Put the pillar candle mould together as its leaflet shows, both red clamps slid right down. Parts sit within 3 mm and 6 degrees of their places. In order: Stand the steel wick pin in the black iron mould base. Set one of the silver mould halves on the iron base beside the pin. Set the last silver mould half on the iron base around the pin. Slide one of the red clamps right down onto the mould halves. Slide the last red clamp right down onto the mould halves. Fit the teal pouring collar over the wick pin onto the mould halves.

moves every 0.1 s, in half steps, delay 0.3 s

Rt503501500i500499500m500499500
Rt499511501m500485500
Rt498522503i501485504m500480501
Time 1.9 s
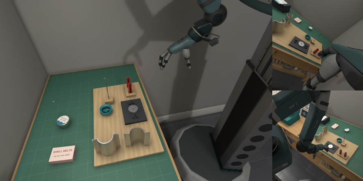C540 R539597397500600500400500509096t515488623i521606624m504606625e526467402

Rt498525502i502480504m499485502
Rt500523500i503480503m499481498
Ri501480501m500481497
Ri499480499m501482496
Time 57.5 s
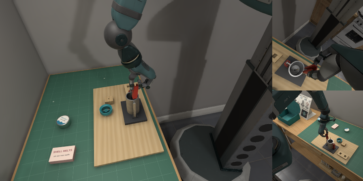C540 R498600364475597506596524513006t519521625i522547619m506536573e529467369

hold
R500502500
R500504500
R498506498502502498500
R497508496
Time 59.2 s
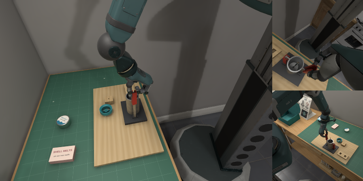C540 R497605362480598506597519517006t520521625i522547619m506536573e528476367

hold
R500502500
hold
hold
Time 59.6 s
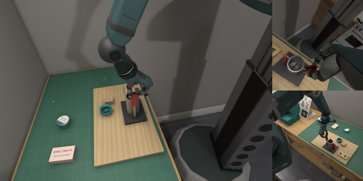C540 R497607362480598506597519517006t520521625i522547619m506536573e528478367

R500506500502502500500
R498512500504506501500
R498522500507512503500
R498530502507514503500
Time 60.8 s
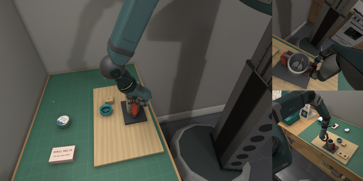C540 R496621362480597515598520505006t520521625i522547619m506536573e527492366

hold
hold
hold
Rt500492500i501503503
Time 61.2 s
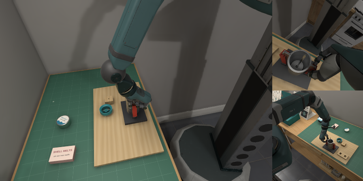C540 R496624362480597515598520505006t520521625i522547619m506536573e527496367

Rt503480500
Rt505477499i501504503
Rt503481499i500505503
Rt499489499i500502501
Rt496498500i499500501
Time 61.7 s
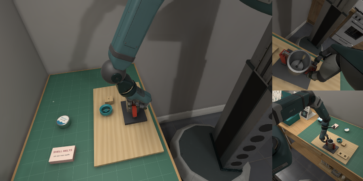C540 R496625362479597515598520505019t522509626i523550621m506536573e527497367

Rt496502500
Rt497503500i499499501
hold
hold
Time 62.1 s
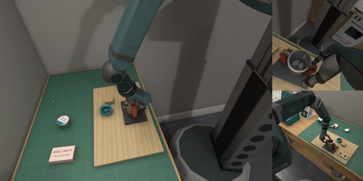C540 R496625362479597515598520505034t522495624i522552623m506536573e527497367

hold
R502496500t496511500i500515502m500504520
R502490500t496500500i500539502m499540550
R502472500i499536502m498557548
R504454499502506502500i499528499m499551528
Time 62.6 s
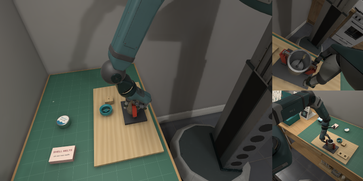C540 R496625362479597515598520505030t519499625i522552624m506536573e527497367

R502448498508522511500
R497454496512540522500m500510501
R491468495516560532500
R484480493516574536500m500503500
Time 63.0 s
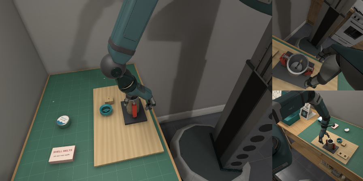C540 R497617362477596519597523499078t515499625i521593626m504590625e527487366

R477490494513584536500
R469496495509588537500
R463500498504592536500
R457502499500592533500
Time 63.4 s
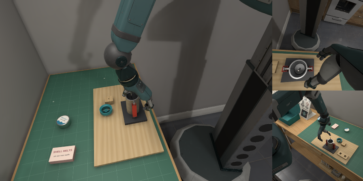C540 R494612362470587539583544465082t515498624i521595625m504595625e528480365

R452506502495594531500
R450510505491596532500
R449512509485598531500
R448514513481598530500
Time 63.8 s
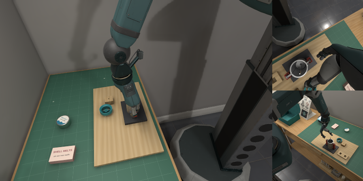C540 R485612362485580558524560424082t515498624i521595625m504595625e528478368

R448518517476598527500
R449520521472598525500
R452522525468598526500
R455526530464596527500
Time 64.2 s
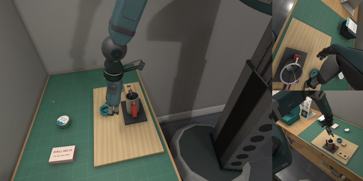C540 R477614364505585553465551422082t515498624i521595625m504595625e526479371

R462528535460594527500
R465530541456592526500
R473530543454586526500
R479530544454578524500
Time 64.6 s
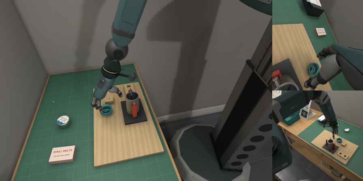C540 R467619368516596523413525457082t515498624i521595625m504595625e524483378

R490524534465558518500
R496516523478534512500
R498508511491514506500
R501502504496504503500
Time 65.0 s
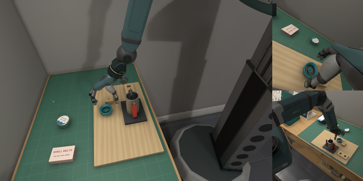C540 R461625375502599485401503510082t515498624i521595625m504595625e523490386

hold
R500500502
hold
R500508500
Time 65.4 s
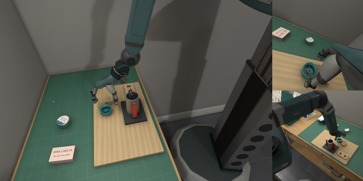C540 R461626376496598479402500520082t515498624i521595625m504595625e523493388

R500518500
R500532500
R500544500502498500500
R498542500
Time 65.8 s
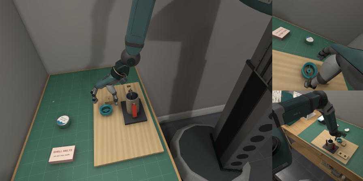C540 R460628376496598479402500520082t515498624i521595625m504595625e523495388

R500534500
R500520500
R500512502
hold
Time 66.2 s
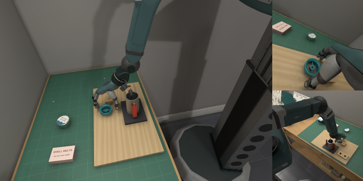C540 R460636376496598480402500519082t515498624i521595625m504595625e524502388

R500502500
hold
hold
Rt501506500i500496500
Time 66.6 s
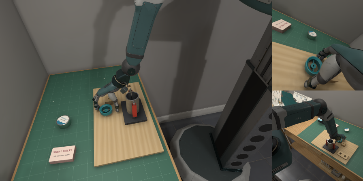C540 R460638376496598479402500519082t515498624i521595625m504595625e524505388

Rt502514501i501492501
Rt500511502i502492501
Rt500511501i501492501
Rt500511500i500493500
Rt501511500i500493500
Rt501511500i500493500
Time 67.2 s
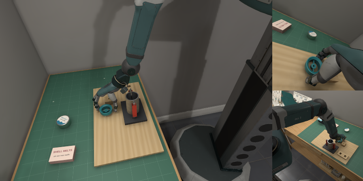C540 R460638376496598479402500519067t516509626i522587626m504595625e524505388

Rt500511500
Rt499512500
hold
Rt499512499
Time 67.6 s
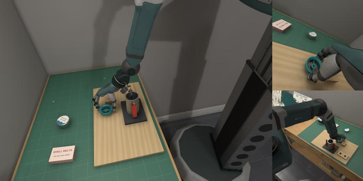C540 R460638376496598479402500519059t516516626i523585627m504595625e524505388

hold
hold
R500498502
R500494502
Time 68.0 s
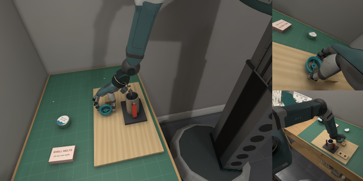C540 R460638376496598479402500519058t515518627i523585627m504595625e524505388

R500476500
R504456499
R513428502
R527408505500502498500
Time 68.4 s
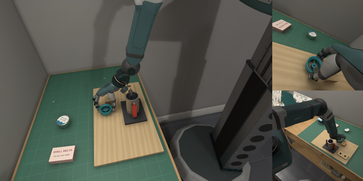C540 R460637377496598480402500519057t513518627i523586627m504595625e524503388

R540394507499502496500
R554390507
R565394503
R577404499500498498500
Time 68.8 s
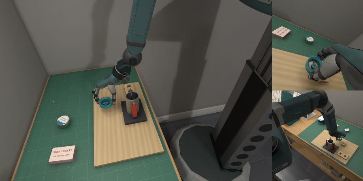C540 R463624377496598479402500519057t513518627i523586627m504595625e523490388

R588430491500496500500
R591458484
R572484483498496500500
R544498486500496500500
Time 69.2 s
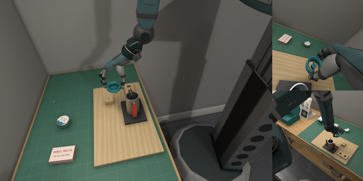C540 R478601378497598479402501519057t513518627i523586627m504595625e527462388

R519504493
hold
hold
hold
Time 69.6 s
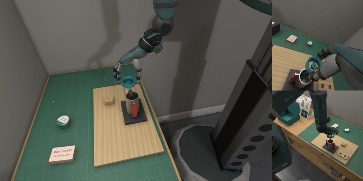C540 R490597375496598479401500517057t513518627i523586627m504595625e528459386

hold
R500504498498502500500
R499510496498504498500
R501514496497504496500
R502518498497504496500
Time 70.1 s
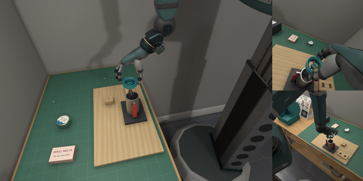C540 R491598375497598479401500516057t513518627i523586627m504595625e528459386

R502520500
R502520500
R500522502
R503526504
